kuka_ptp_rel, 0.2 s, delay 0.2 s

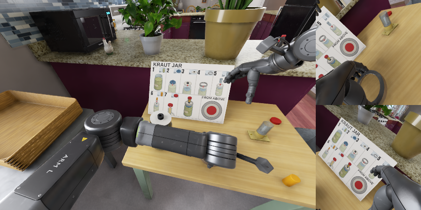R joints 117 50 -82 90 -92 71 -148, 620 -220 250, -4 17 -98, 98 22 -1, 96, tips 15 -22 118, 21 115 119, 4 115 121, -12 116 117, -28 114 95. L joints 94 -1 -90 98 43 -85 81, 469 -154 47, 0 0 -100, -94 33 0, 85, tips 15 2 124, 22 -97 125, 4 -98 125, -13 -92 121, -28 -93 108. Torso joints 132. Base. Camera 210 11 512, 75 12 -65, 13 -99 -3

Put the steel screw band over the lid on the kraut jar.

R: PTP_REL {A1 -4.07, A2 0.97, A3 1.13, A4 2.29, A5 2.74, A6 -5.52, A7 2.85}
R: SET_thumb({thumb_x 0.0, thumb_y -0.5, thumb_z -1.0})
R: SET_index({index_x 0.0, index_y -0.9, index_z 0.3})
L: PTP_REL {A1 2.88, A2 -0.49, A3 0.41, A4 5.65, A5 4.54, A6 -8.34, A7 11.60}
L: GRIP(69.9)
